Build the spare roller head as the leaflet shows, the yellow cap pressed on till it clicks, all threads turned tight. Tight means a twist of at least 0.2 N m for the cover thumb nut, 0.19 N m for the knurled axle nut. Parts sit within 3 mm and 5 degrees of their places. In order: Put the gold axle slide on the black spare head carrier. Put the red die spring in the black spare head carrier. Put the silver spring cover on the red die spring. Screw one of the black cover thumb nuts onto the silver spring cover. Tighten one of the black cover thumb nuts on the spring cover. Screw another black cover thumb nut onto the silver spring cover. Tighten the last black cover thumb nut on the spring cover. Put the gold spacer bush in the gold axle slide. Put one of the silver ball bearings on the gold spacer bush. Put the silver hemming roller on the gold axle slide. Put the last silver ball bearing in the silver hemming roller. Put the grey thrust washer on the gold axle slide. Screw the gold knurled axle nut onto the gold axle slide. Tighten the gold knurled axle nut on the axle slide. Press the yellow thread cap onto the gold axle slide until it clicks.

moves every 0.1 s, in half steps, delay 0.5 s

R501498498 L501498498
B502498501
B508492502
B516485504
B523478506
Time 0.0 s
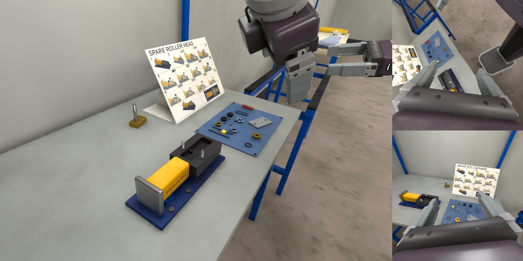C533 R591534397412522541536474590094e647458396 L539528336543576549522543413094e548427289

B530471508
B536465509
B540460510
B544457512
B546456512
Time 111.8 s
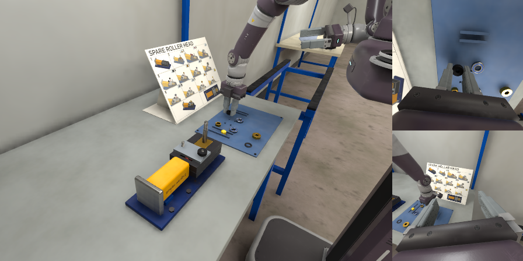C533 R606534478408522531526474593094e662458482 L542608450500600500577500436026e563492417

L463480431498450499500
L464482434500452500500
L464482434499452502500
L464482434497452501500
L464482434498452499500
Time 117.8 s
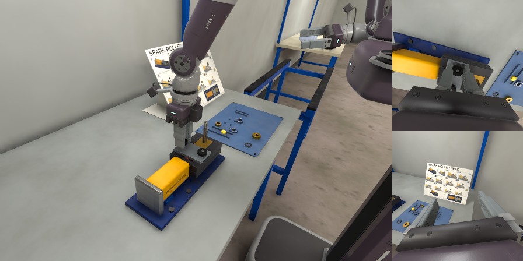C533 R606534478408522531526474593094e662458482 L498593374500600500549500587026e535477367

L502498501500606500500
L502498501500606500500
L502498501500606500500
L502498501500606500500
L503498499500606500500
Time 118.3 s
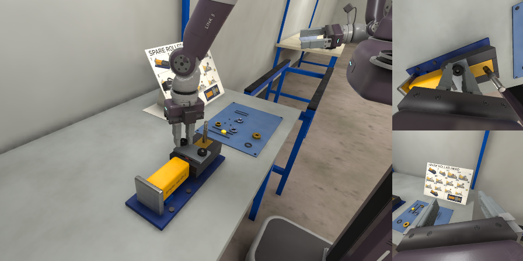C533 R606534477408522531525474593094e662458482 L497593374500600500595500530026e535477367

L503498499500608500500
L503498499500608500500
L503498499500606500500
L503498499499606502500
L503498499499606502500
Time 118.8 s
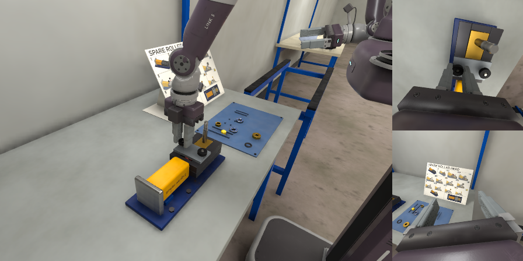C533 R606534478408522531526474593094e662458482 L497593374500600500575500434025e535477367

L503498499500606500500
L503498499498606499500
L503498499498608499500
L503498499500608500500
L503498499499606502500
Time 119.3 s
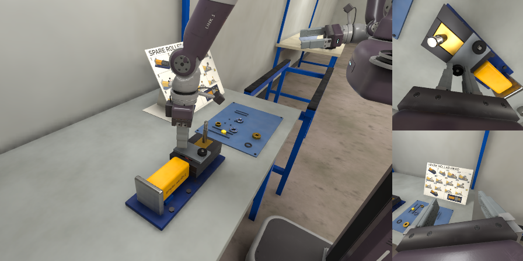C533 R606534478408522531526474593094e662458482 L497593374500600500481500402026e535477367

L503498499499606502500
L503498499499606502500
L503498499499606502500
L503498499499608502500
L503498499499608502500
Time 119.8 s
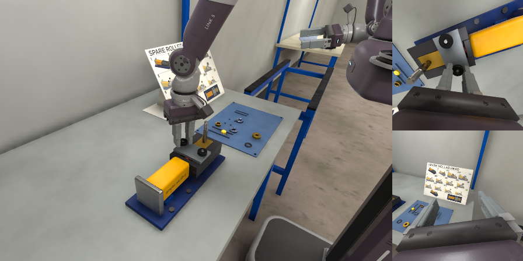C533 R606534478408522531526474593094e662458482 L497593374500600500403500475025e535478367

L501498498499606502500
L501498498499606502500
L501498498500598500500
L501498498500560500500
L501498498499520502500
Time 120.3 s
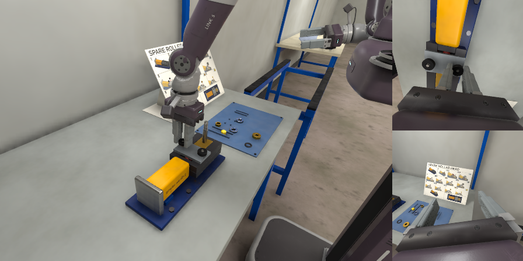C533 R606534478408522531526474593094e662458482 L498593374500600500423500563025e535478367

hold
L501498498500500500500
hold
hold
L501498498500466500510
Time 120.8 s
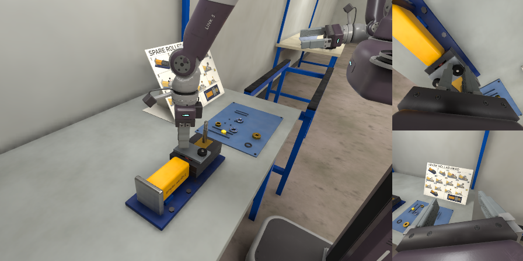C533 R606534478408522531526474593094e662458482 L498593374500600500490500599025e535478367

L501498498500432500507
L503498499500410500500
L503498499500398500500
L502498501500394500500
L502498501500392500500
L503498499500392500500
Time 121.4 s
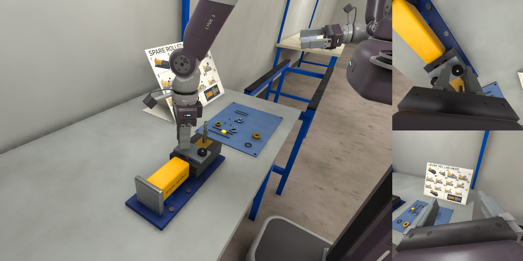C533 R606534478408522531526474593094e662458482 L497593374500600500472500596035e535478367

L503498499500394500500
L503498499500394500500
L503498499500392500500
L503498499502392501500
L500500500502394501500
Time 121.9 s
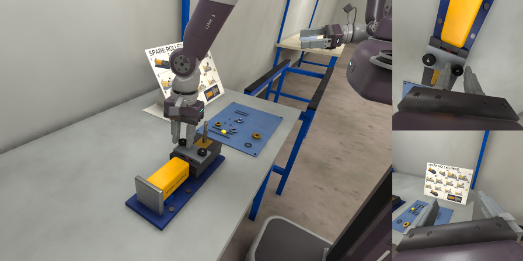C533 R606534478408522531526474593094e662458482 L497593374500600500404500529032e535478367

L500498500500394500500
L503498499500392500500
L503498499502392501500
L503498499502394501500
L503498499500394500500
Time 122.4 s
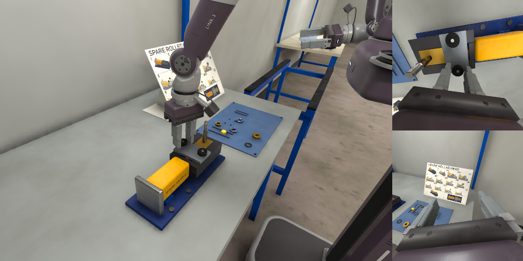C533 R606534478408522531526474593094e662458482 L498593374500600500426500432032e535477367

L500498500500392500500
L500498500502392501500
L503498499502392501500
L503498499500392500500
L503498499500394500500
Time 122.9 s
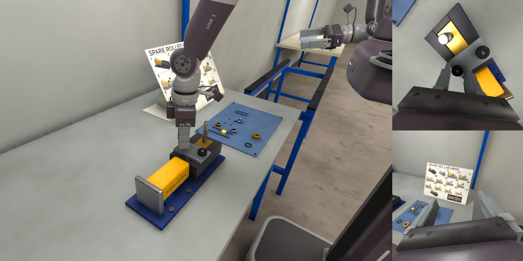C533 R606534478408522531526474593094e662458482 L498593374500600500521500402032e535478367

L503498499502394501500
L501498498502392501500
L500498500500392500500
L502498501500392500500
L503498499500394500500
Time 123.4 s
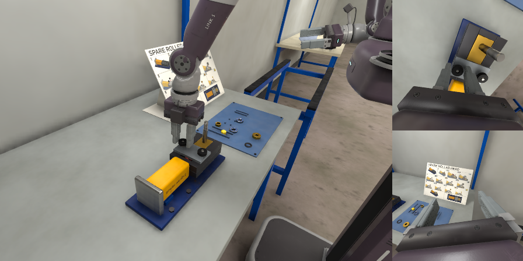C533 R606534478408522531526474593094e662458482 L498593374500600499598500479032e535478367

L503498499500402500500
L503498499500438500500
hold
hold
hold
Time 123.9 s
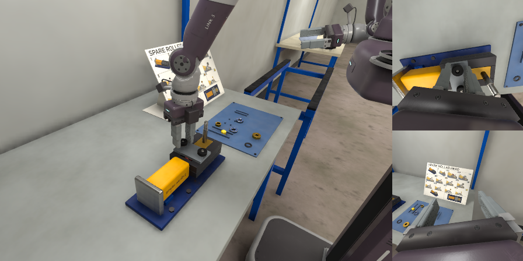C533 R606534478408522531526474593094e662458482 L498593374500600500567500574032e535478367

L500500500499534502483
L500500500499568502500
L503498499500590500500
L503498499500602500500
L503498499500606500500
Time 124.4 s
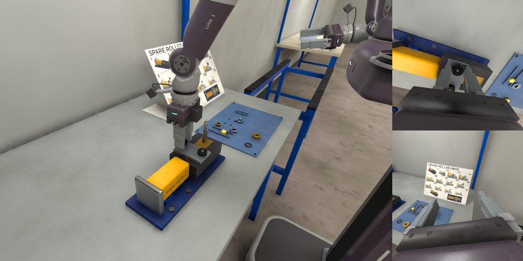C533 R606534478408522531526474593094e662458482 L498593374501600500545500589032e535478367

L503498499500608500500
L503498499500608500500
L503498499500608500500
L503498499500606500500
L503498499498606499500
